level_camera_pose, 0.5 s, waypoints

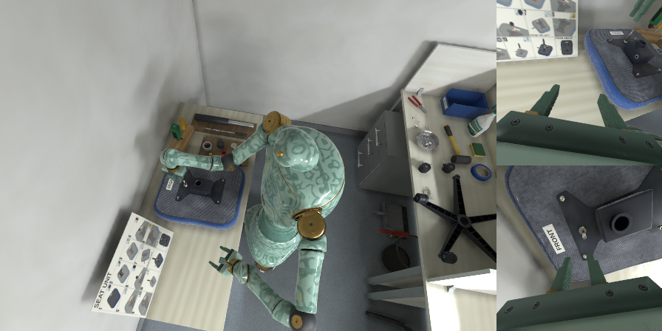R -323 1332 613, -2 100 -8, 96 0 -29, 28. L -91 1331 224, -64 64 43, 57 1 82, 72. Base. Camera 1517, 4 88 47, 100 -4 0
R419833403498600492596500471028 L477833306436564543557501582072 B500500500

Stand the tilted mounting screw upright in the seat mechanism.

B501501549
